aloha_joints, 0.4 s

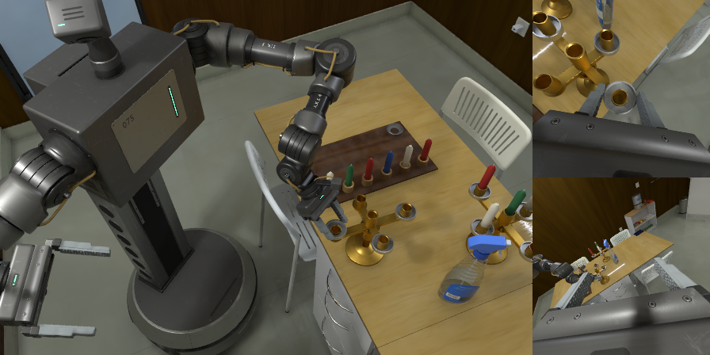R joints -25 79 87 137 -65 20 -53, 391 -399 579, 80 52 -30, 49 -86 -16, 110. L joints 89 20 -108 111 -67 -47 -10, 577 113 183, 64 -8 -77, -14 -99 -1, 56. Torso joints 771. Camera 792 -488 1195, -36 51 -78, 86 51 -6
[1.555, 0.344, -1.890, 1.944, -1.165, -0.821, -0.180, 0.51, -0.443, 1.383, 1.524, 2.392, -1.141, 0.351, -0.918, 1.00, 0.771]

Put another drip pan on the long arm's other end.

[1.510, 0.347, -1.903, 1.913, -1.108, -0.856, -0.239, 0.42, -0.442, 1.382, 1.525, 2.392, -1.142, 0.352, -0.918, 1.00, 0.771]
